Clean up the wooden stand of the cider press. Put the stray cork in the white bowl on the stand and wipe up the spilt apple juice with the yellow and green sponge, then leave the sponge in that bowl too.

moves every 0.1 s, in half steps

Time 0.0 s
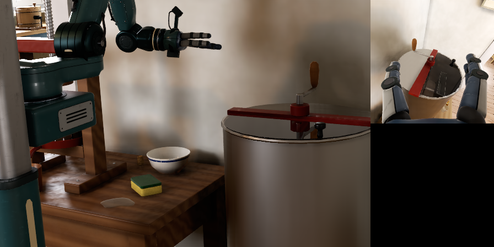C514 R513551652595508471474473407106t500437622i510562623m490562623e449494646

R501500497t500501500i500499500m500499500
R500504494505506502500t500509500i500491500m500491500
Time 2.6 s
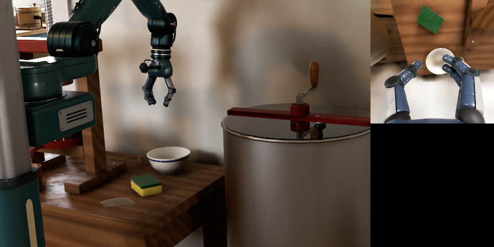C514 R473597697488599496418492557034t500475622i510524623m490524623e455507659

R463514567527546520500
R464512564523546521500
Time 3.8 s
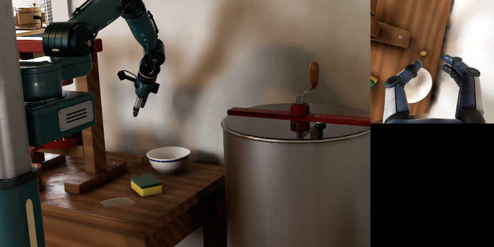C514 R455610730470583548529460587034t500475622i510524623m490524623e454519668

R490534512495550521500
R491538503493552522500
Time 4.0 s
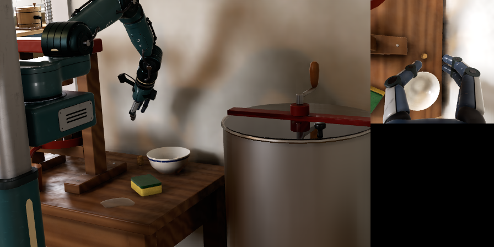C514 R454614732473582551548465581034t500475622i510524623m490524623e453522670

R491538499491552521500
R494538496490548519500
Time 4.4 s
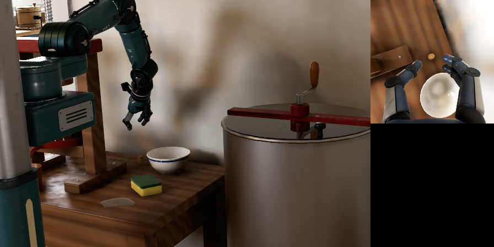C514 R453623731480582553577480561034t500475622i510524623m490524623e450527673

R496554506495520508500
R498552511
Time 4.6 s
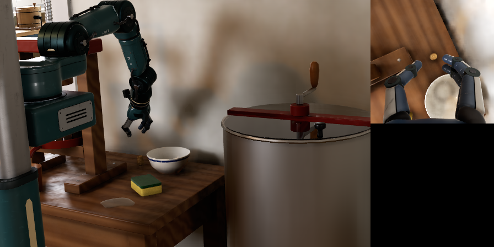C514 R452630733481583552581483556034t500475622i510524623m490524623e450532675

R499542513500504500500
R499526509
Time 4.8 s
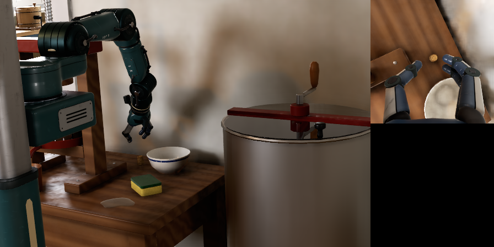C514 R452634734481583552581483556034t500475622i510524623m490524623e449538676

hold
hold
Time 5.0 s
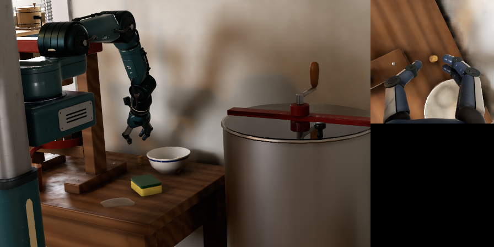C514 R452635735482583553581483556034t500475622i510524623m490524623e449539676

hold
hold
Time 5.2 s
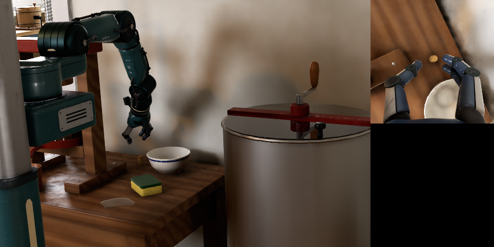C514 R452635735482583553581483556034t500475622i510524623m490524623e449539676

hold
hold
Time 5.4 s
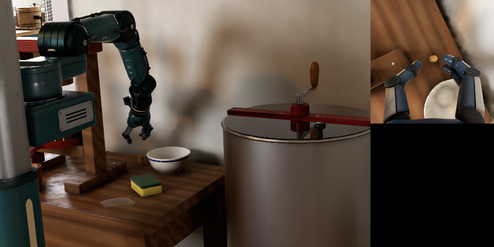C514 R452635735482583553581483556034t500475622i510524623m490524623e449539676

R500496496
hold
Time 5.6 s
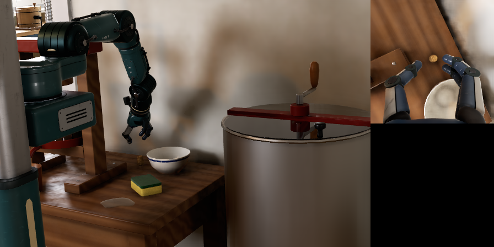C514 R452634735482583553581483556034t500475622i510524623m490524623e449539676

hold
R499502498
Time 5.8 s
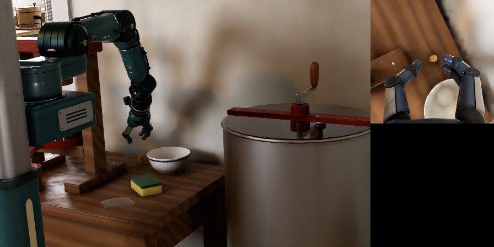C514 R452634735482583553581483556034t500475622i510524623m490524623e449539676

R501514502
R500530506
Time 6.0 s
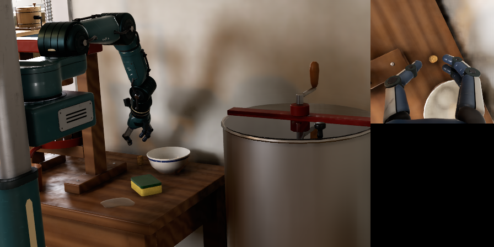C514 R452637735482583553581483556034t500475622i510524623m490524623e449541676

R502542510
R502546512
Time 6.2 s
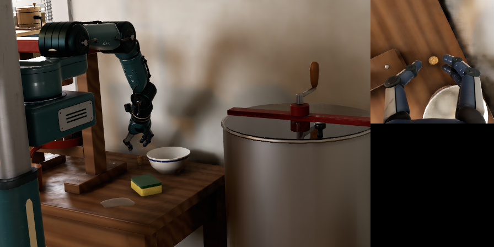C514 R452642737482583552581483556034t500475622i510524623m490524623e449546676

R502546512
R502542512
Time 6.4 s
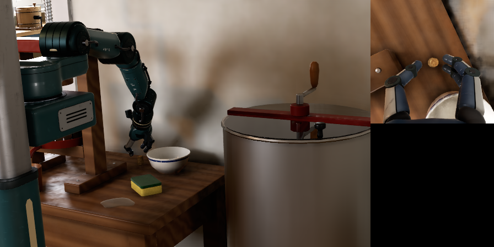C514 R453647738481583552581483556034t500475622i510524623m490524623e448554675

R502534510
R500526506
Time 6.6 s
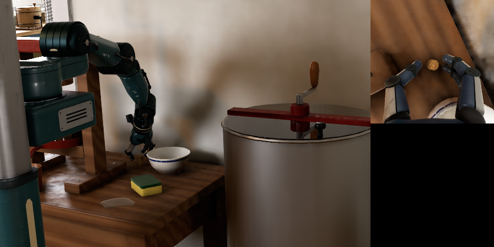C514 R453651740481583552581483556034t500475622i510524623m490524623e447561674

R501514502
hold
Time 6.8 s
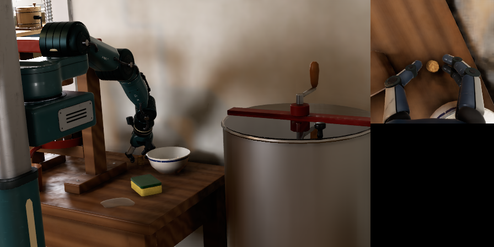C514 R453652740482583552581483556034t500475622i510524623m490524623e447564672

hold
hold
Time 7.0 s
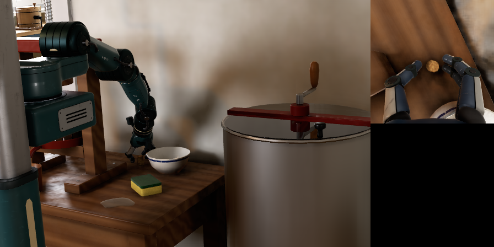C514 R453652740482583553581483556034t500475622i510524623m490524623e447565672

Rt500504501m500497501
hold
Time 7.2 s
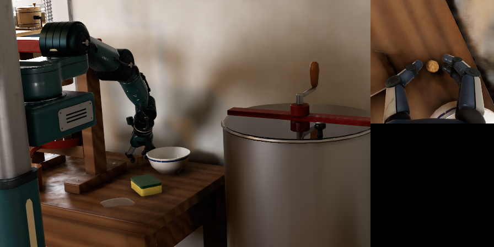C514 R453652740482583553581483556032t500477623i510524623m490523624e447565672

Rt500504501
Rt500505500m500496500
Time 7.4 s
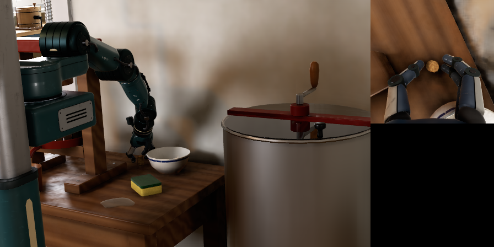C514 R453652740482583553581483556029t500479623i510524623m490521624e447565672

Rt500506499m500496500
Rt500506499m500496500
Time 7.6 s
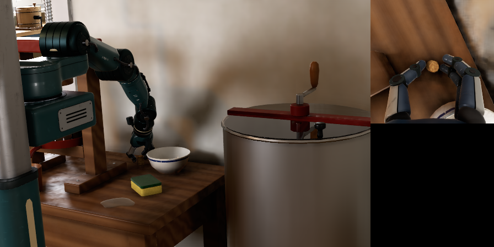C514 R453652740482583553581483556024t500483623i510524623m490518624e447565672

Rt500505499m500496499
Rt500503500m500495499
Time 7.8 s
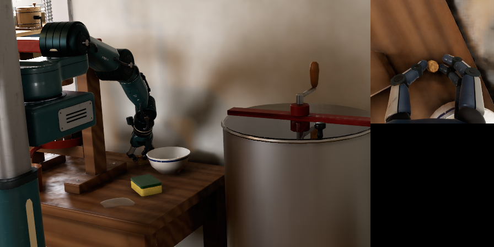C514 R453652740482583553581483556020t500486622i510524623m490517624e447565672

hold
Rt500502500m500496500
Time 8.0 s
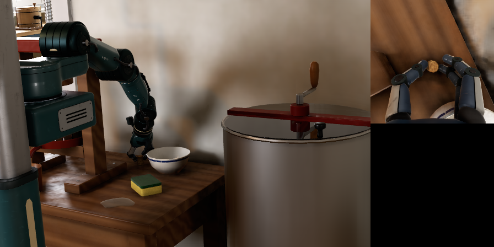C514 R453652740482583553581483556020t500486623i510524623m490516623e447565672

Rt500503499
Rt500504499
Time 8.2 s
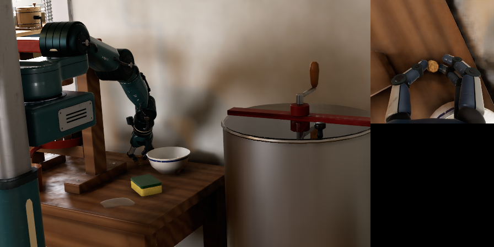C514 R453652740482583553581483556019t500486623i510524623m490516624e447565672

R499496496t500505498
R500480496
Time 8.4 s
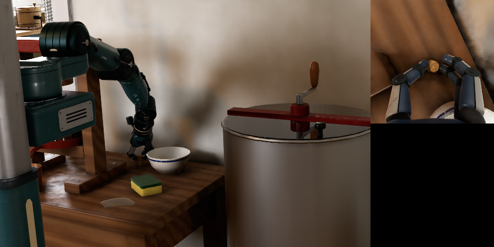C514 R453652740482583553581483556018t500487622i510524623m490516624e447564672

R500460496
R504438492503502501500
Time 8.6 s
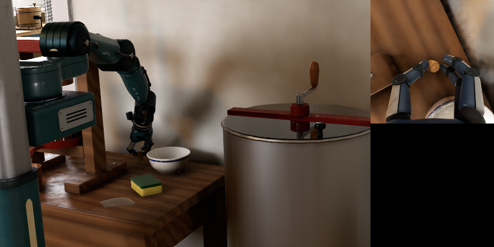C514 R453647740482583553581482555018t500488622i510524623m490516625e448558674

R508424486503504501500
R518428474503504501500
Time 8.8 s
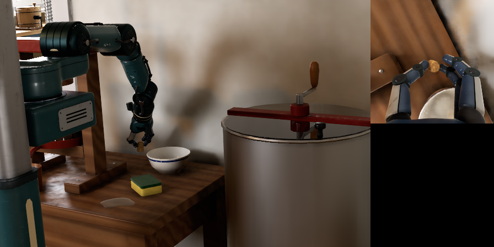C514 R454638739483582554582482554018t500488622i510524623m490516625e449548676

R529440464503504501500
R545460449503504501500
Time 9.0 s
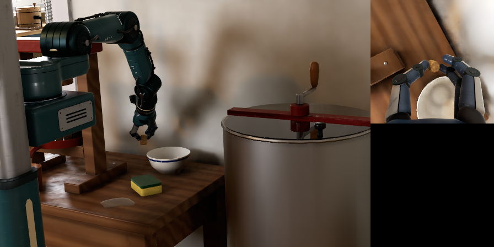C514 R458632735483581556583482552018t500488622i510524623m490516625e452540675

R555480437503506503500
R562494430503506503500
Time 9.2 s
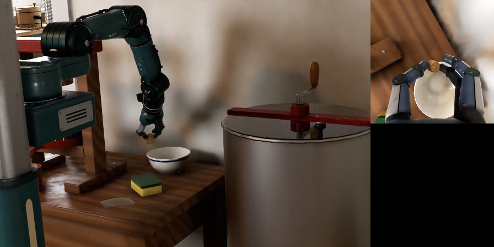C514 R465631727484581557585482549018t500488622i510524623m490516625e457536671

R563502430504504500500
R557504436504504500500
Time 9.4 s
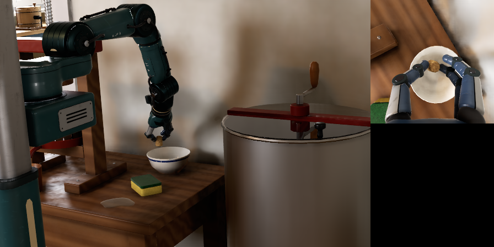C514 R472631720485579559586481548018t500488622i510524623m490516625e463535667

R550502445503504501500
R536500459
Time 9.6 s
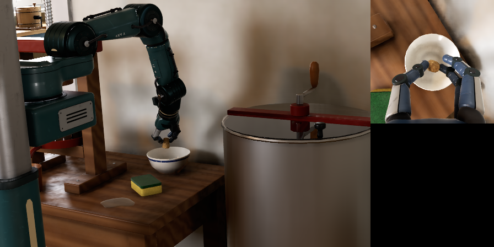C514 R477632715486579560586481546018t500488622i510524623m490516625e468535664

R525500469500502500500
R512500485
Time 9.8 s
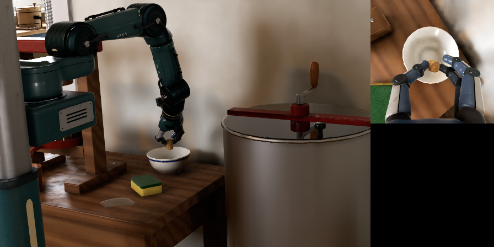C514 R480632712486579560587481546018t500488622i510524623m490516625e470535661

R504500494
hold
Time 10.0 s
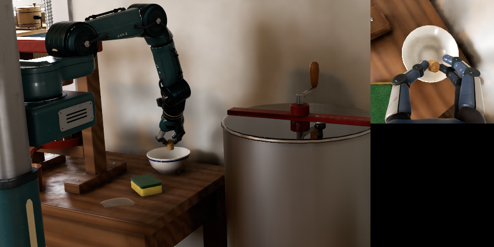C514 R480632712486579560587481546018t500488622i510524623m490516625e471535661

hold
R497512514
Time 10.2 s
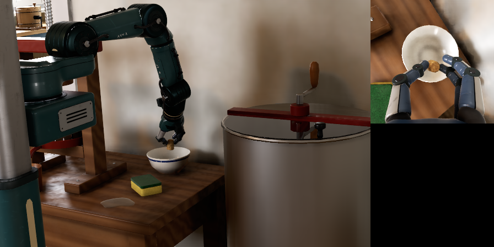C514 R480632713486579560587481546018t500488622i510524623m490516625e471535661

R496526529
R496540536
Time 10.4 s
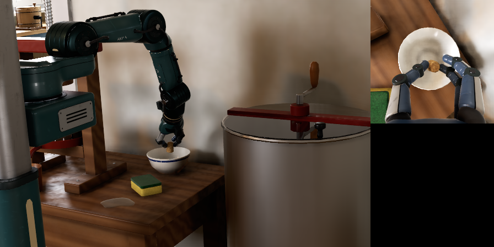C514 R479636717486579560587481546018t500488622i510524623m490516625e469539663

R496548536
R495550527
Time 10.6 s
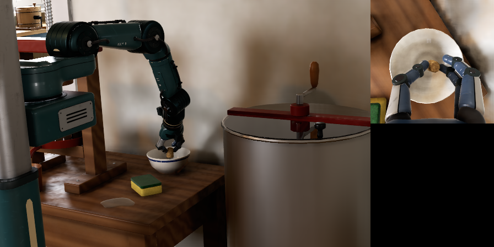C514 R479642721485579559587481546018t500488622i510524623m490516625e468546664

R497550516
R498544507
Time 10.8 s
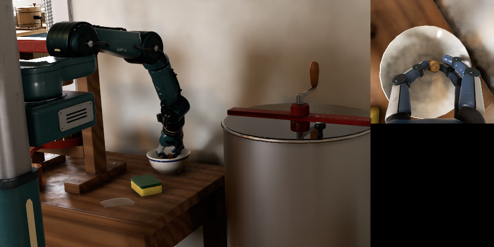C514 R478648722485579559587481546018t500488622i510524623m490516625e467553664

R501534502
R500518500
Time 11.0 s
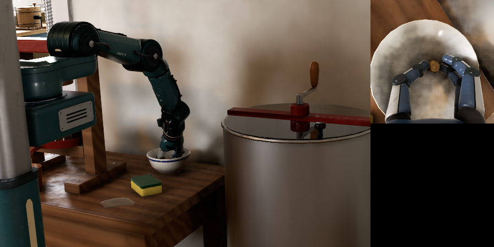C514 R478651723486579560587481546018t500488622i510524623m490516625e466558663

hold
hold
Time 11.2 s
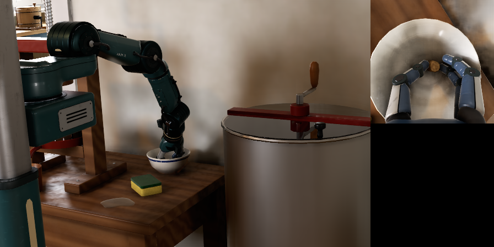C514 R478651723486579560587481546018t500488622i510524623m490516625e466559663

Rt500499500m500497499
Rm500499500
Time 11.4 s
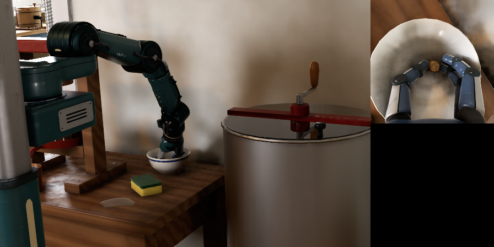C514 R478651723486579560587481546019t500487622i510524623m490516624e466559663

Ri500501500m500501500
Rt500499500i500503500m500503500
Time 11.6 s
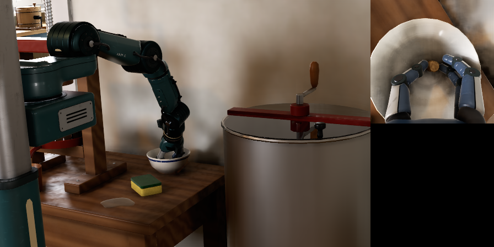C514 R478651723486579560587481546020t500486622i510524623m490517625e466559663

Rt500497500i500504500m500504500
Rt500496500m500504500
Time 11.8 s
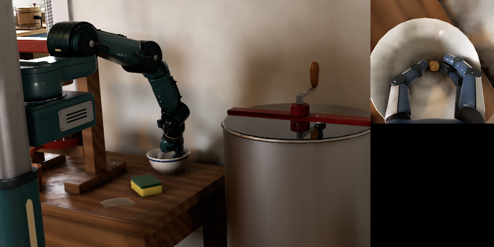C514 R478651723486579560587481546024t500484622i510526623m490519625e466559663

Rt500494500i500501500m500505499
Rt500495500i500497500m500502499
